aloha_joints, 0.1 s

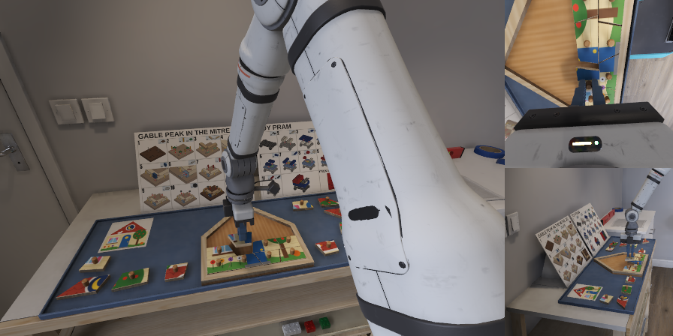R joints -14 34 117 0 29 102, 515 111 83, 0 0 -100, -100 -4 0, 11. Torso joints 530. Camera 22 165 548, 87 -15 -47, -17 -98 -1
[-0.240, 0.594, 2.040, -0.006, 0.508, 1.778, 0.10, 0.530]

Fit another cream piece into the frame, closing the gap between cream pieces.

[-0.240, 0.608, 2.041, -0.010, 0.493, 1.782, 0.00, 0.530]
